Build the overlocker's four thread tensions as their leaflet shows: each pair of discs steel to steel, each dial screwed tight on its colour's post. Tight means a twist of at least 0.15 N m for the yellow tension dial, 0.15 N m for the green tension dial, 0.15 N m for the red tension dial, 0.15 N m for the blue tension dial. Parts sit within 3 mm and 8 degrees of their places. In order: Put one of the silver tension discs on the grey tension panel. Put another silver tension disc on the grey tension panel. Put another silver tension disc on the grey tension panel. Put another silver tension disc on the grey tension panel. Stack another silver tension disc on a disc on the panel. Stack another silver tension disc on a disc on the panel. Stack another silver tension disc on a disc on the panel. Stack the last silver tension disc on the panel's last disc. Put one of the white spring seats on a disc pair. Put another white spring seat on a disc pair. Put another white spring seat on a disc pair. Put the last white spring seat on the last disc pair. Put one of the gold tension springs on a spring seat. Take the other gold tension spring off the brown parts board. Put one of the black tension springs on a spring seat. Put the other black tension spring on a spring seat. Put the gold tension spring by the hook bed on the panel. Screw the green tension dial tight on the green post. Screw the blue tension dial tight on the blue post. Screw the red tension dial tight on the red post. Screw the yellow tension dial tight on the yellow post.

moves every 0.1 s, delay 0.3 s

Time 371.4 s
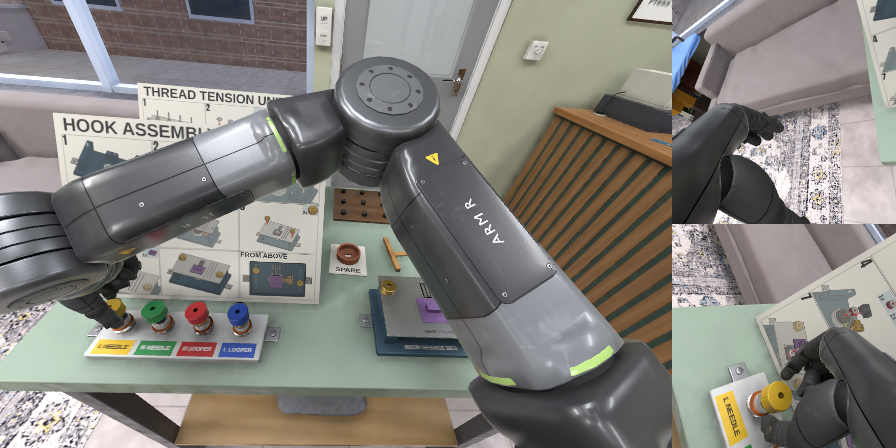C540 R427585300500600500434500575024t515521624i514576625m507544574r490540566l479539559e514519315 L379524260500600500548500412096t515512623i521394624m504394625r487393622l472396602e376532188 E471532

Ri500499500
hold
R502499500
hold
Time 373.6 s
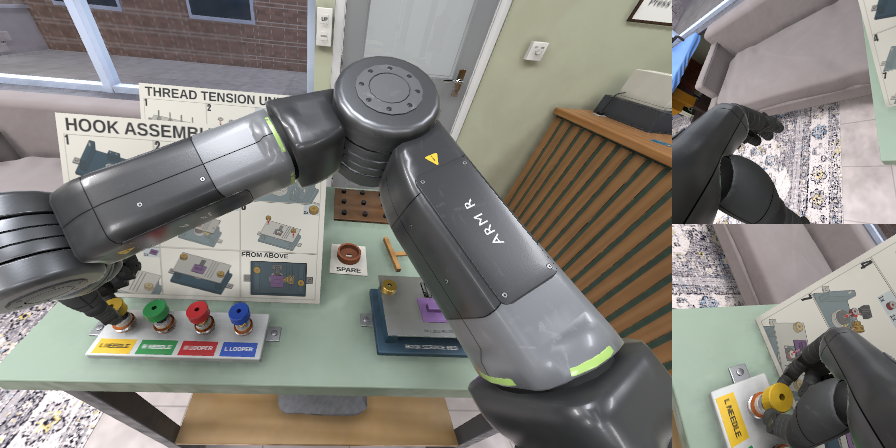C540 R427585300500600500438500579012t515527624i515565625m507544570r490540562l479540556e512518313 L379524260500600500548500412096t515512623i521394624m504394625r487393622l472396602e376532188 E471532

R503499500500544500500t509527490m500500497r500501497l500501498
R503498499500544500500
R503499499500544499500t512528490m500500497r500501498l500501498
R502499499500541499500
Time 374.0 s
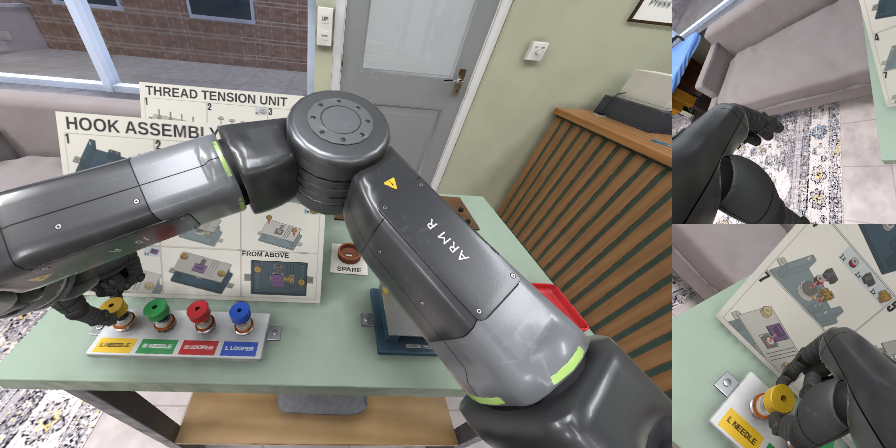C540 R427585300500600499494501600011t509528624i516564625m507544567r490540559l479540554e499527307 L379524260500600500548500412096t515512623i521394624m504394625r487393622l472396602e376532188 E471532

R502498499500526500500
Rt515528490i503475490m500501499r500501499l500501499
hold
R502498499500500500500
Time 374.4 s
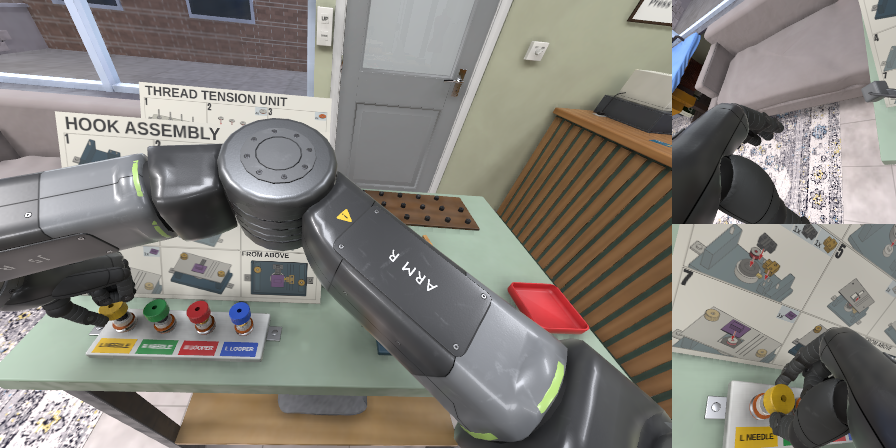C540 R427585300500600500552500585011t508528623i517564625m507544564r490541557l478541551e490531299 L379523260500600500548500412096t515512623i521394624m504394625r487393622l472396602e376532188 E471532

Rt511521493i496478491
R499499501t502507498i496491497
Rt498500500i498500500
Rt500499500i501501500
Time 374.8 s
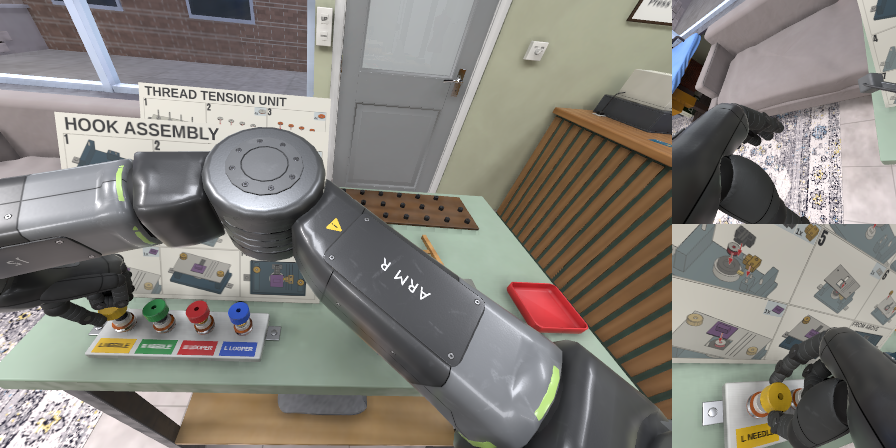C540 R428584300500600500555500584011t512528624i525563625m507545563r490542556l478542551e489531299 L379523260500600500548500412096t515512623i521394624m504394625r487393622l472396602e376532188 E471532

Rt501498500i501502500
Rt501498500i501502500
Rt502493500i500506500m500499502r500499502l500499501
Rt503495500i496508500m500499505l501498503
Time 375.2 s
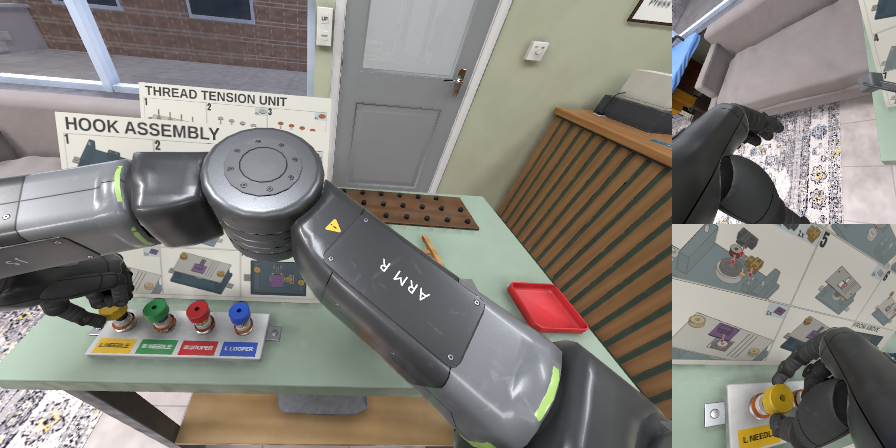C540 R427584300500600500555500584014t508526624i522565626m507545563r490542556l478542551e490531298 L379524260500600500548500412096t515512623i521394624m504394625r487393622l472396602e376532188 E471532

Rt504496501i495506500m500498507r500499506l501498506
Rt504499501i496502500m499499507l501499504
Ri496500500m499500506
Rt502501500r500500502l500500502
